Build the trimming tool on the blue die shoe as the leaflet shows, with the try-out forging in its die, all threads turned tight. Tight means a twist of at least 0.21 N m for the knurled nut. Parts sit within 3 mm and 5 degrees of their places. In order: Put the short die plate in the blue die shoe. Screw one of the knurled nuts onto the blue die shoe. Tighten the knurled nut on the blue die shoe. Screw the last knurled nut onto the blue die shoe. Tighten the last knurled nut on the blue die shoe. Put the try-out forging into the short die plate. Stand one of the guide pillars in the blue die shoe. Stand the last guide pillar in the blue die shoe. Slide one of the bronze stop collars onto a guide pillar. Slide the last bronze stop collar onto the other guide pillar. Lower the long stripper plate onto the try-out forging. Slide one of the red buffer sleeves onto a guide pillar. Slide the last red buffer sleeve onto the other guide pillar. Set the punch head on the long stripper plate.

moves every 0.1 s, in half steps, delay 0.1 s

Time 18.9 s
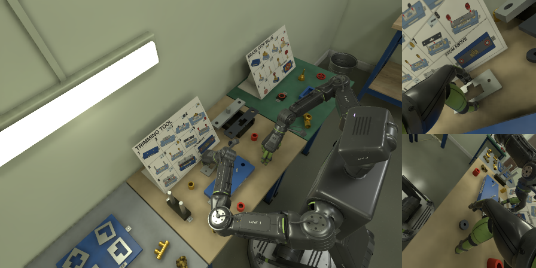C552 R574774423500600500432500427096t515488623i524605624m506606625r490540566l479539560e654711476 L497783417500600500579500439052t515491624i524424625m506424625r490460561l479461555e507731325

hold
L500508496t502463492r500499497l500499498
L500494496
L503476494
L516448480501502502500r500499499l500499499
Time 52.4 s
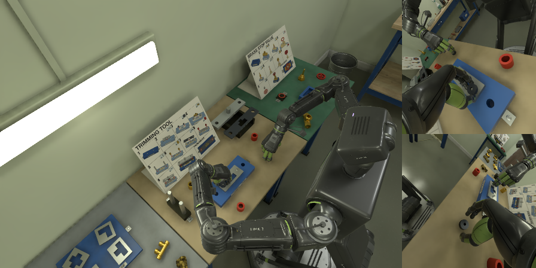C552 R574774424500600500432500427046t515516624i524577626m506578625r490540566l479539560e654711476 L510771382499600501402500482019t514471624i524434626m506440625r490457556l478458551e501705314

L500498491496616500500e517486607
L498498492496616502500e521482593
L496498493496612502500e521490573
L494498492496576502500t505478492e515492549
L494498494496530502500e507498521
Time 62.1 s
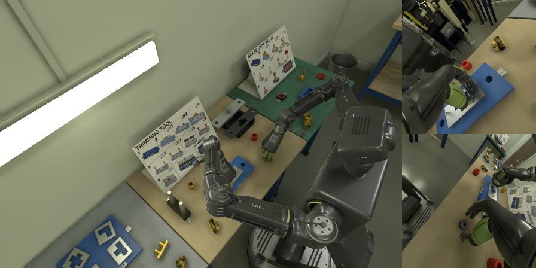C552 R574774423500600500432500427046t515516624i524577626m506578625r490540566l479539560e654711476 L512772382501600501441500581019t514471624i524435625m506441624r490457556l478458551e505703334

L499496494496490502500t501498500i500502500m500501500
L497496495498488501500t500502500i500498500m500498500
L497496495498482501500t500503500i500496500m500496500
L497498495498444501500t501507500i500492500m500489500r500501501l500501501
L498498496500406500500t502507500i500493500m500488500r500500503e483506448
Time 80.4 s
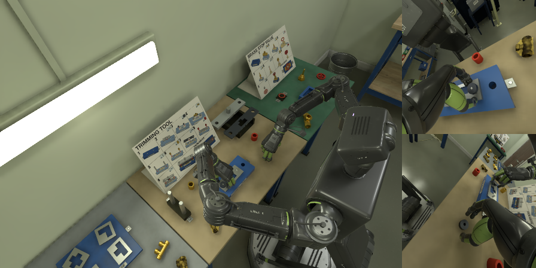C552 R573774423500600500432500427046t515516624i524577626m506578625r490540566l479539560e654711476 L511772383500600502411499546042t516481624i523422625m507426625r490459558l478459553e503704327

Li501502500m500501500r500499505l501502505
Li500506501
Lt500500501
Lr500500502l500500501
Ll500500501
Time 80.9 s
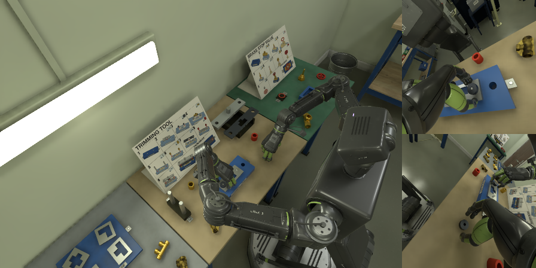C552 R574774423500600500432500427046t515516624i524577626m506578625r490540566l479539560e654711476 L511772383500600502411499546043t515482624i524424626m507425625r490459564l479461559e503704327

L499498498497474499500t500497499i500502499m500501500r500501502
L497496495495432498500t500487498i500507499m499506499r500501499l501500499
L495496491497404499500t500496499i500503499m500501500r500501500l501500500e486500423
L495496491500394500500t501488498i500507499m500505499r500500498l500500498e489494404
Re498498501 L497496495502394499500t500505501i500499501m500499501r500500501l500500501e496490404
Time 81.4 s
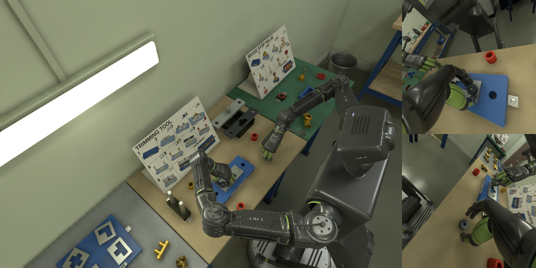C552 R573774423500600500432500427046t515516624i524577626m506578625r490540566l479539560e654711476 L510772382500600499400500494032t515475623i523429625m506428624r490460565l479461559e501705318

L498496496502394499500m500500501
L498498496502396499500t500507501e507480412
L500496496503404501500t500503500i500499500
L501498497501412502500
L503498496502430499500t500499500e510462472
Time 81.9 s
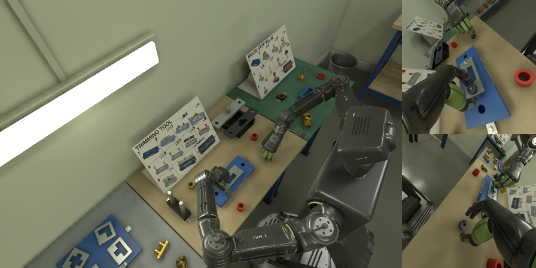C552 R573774423500600500432500427046t515516624i524577626m506578625r490540566l479539560e654711476 L509772381500600499453499412037t515479624i524428626m506428625r490460566l479461560e502698292

L504496498502448499500
L502498499500456500500e506450503
L501498497500456500500
L503498496500456500500e506468506
L504498495500456500500e501506490
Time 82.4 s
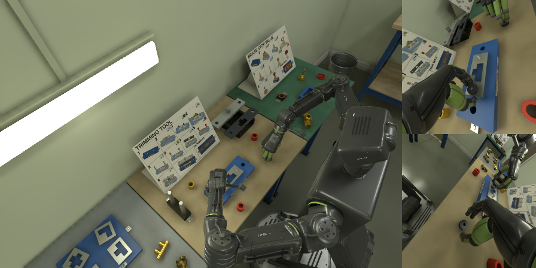C552 R573774423500600500432500427046t515516624i524577626m506578625r490540566l479539560e654711476 L509772381500600499492499400036t515478624i524428625m506428625r490460566l479461560e504687291

L503498496500454500500e498532483
L501498497500452500500e496548484
L501498497500452500500e495554487
L501498497500436500500e494564501
L501498497500414500500
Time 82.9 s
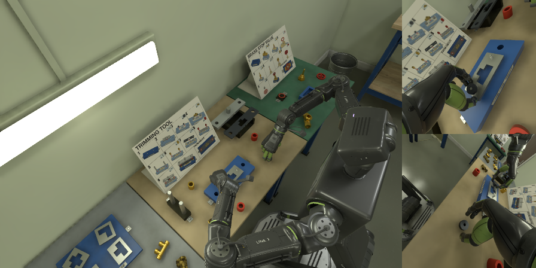C552 R573774423500600500432500427046t515516624i524577626m506578625r490540566l479539560e654711476 L510772380501600499543499410036t515478624i524428626m506428625r490460566l479461560e503699288

L501498497501400502500
L504498498501394502500
L504498500500420500500
L504498500498466501500
L503500496498492501500
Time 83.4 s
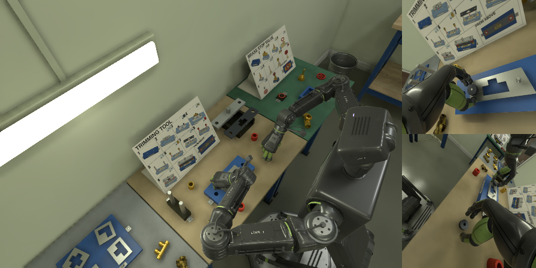C552 R573774424500600500432500427046t515516624i524577626m506578625r490540566l479539560e654711476 L510772380500600500592500461036t515478624i524428626m506428625r490460566l479461560e501705303

hold
Li500502500m500501500
Lt500496500i500505500m500505500
L502498499500504500500i500505500
L502498499500508500500t500496500i500505500m500505500e501492497
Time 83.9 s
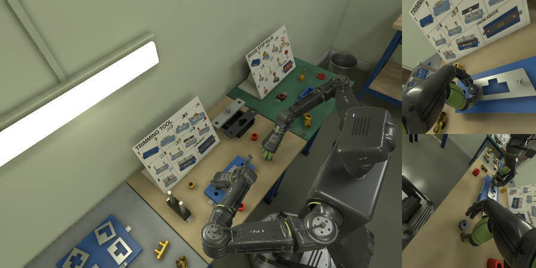C552 R573774423500600500432500427046t515516624i524577626m506578625r490540566l479539560e654711476 L510772380500600500592500461029t515476624i524432626m506432625r490460566l479461560e501706303

L501498497500508500500t500496500i500506500m500505500
L503498496500508500500i500501500m500505500
L504498498500508500500t499499500m500505500
L502498499500522500500t499502500m500505500
L500498500500544500500t500493498i499508498m500504498
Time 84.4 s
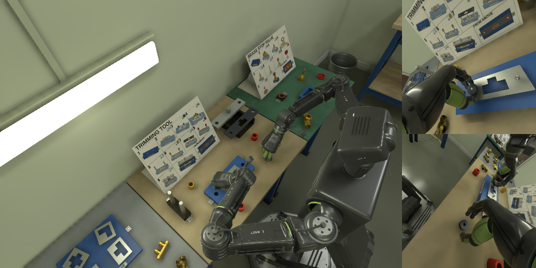C552 R573774423500600500432500427046t515516624i524577626m506578625r490540566l479539560e654711476 L510772380500600499588500453024t515473624i524432626m506437626r490460566l479461560e501704301

L502498499500556500500t502478493i498514496m499509495r500500497l500500498
Re498498501 L503498501500562500500t504466487i498520494m499514493e508486452
L504498503502562499500t504464484i497523492m499515492r500500497l501500497
L506496503502562499500i497524492m500513494r500500497l501499497
L507496505502548499500t505466484i496526490r500500497
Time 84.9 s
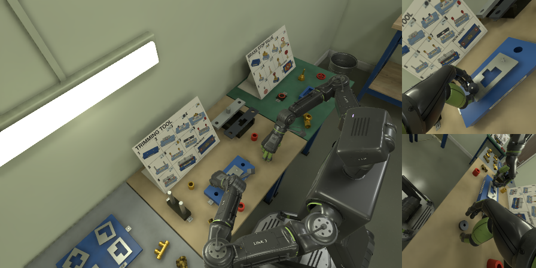C552 R573774423500600500432500427046t515516624i524577626m506578625r490540566l479539560e654711476 L509772380500600499553499415014t514468623i523432626m505446622r490460563l479461557e503702289

L509496504502522499500t506467485i497527490m500508497r500500497l500500498
Li497529489r500500497l500500498
hold
Lt512472487m500508496r500499497l500499498
Lt510475487i494524491m500510495l500499498
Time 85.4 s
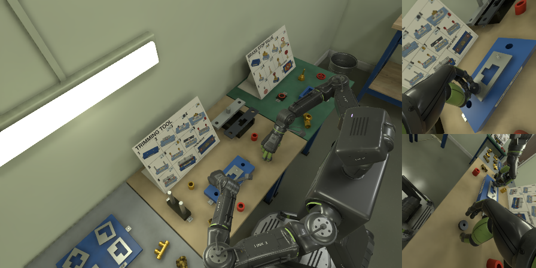C552 R573774423500600500432500427046t515516624i524577626m506578625r490540566l479539560e654710476 L507772380499600500540500408000t509457620i526437626m505449621r490460559l479460554e504701286

L506496499500500500500
Lt510473486i495524491m497512494r499499499l500499499
Ll500499499
Lt508472486i497523491r499498499
Lm496516492
